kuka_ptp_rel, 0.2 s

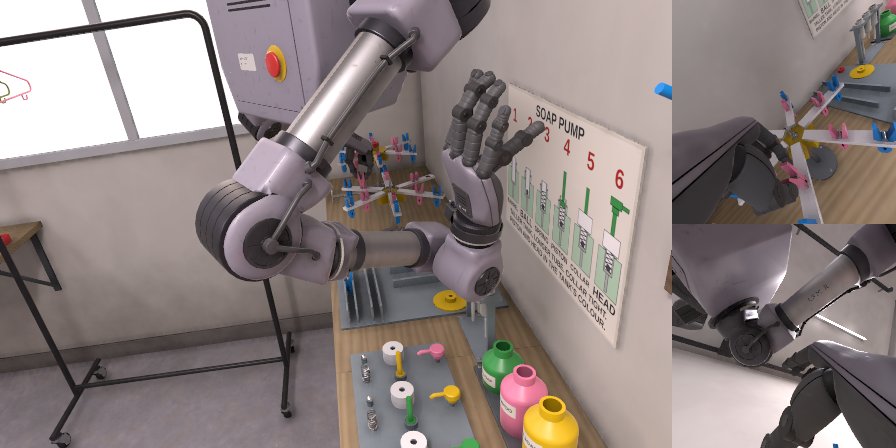R joints -60 -4 128 7 109 -10, 70 -301 593, 60 -28 75, -75 12 65, 96, tips 15 -12 123, 26 105 124, 5 106 125, -16 106 122, -40 102 103. L joints 12 41 70 74 -73 -72, 454 500 207, -1 1 -100, -61 79 1, 9, tips 14 -29 124, 22 -62 125, 5 -45 63, -12 -43 56, -28 -41 51. Torso joints 705. Base. Camera -421 -644 747, 49 75 -44, 79 -60 -14

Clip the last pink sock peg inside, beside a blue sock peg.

L: PTP_REL {A1 0.37, A2 -0.51, A3 -1.13, A4 -0.31, A5 0.19, A6 -0.86}
L: GRIP(0.0)
